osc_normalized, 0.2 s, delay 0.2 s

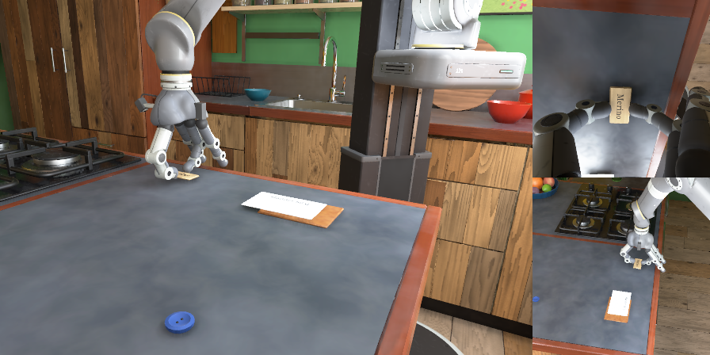R 40 -593 8, -1 1 -100, -71 71 1, 26, tips 0 -28 158, 30 114 166, 0 22 160, -30 114 166. Camera 846 -668 248, -91 30 -29, 30 95 3

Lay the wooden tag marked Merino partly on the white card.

[0.130, 0.085, 0.083, 0.000, 0.000, 0.000, 0.85, 0.000, 0.000, 0.000, 0.000, 0.000, 0.000, 0.000, 0.000, 0.000, 0.000, 0.000, 0.000]
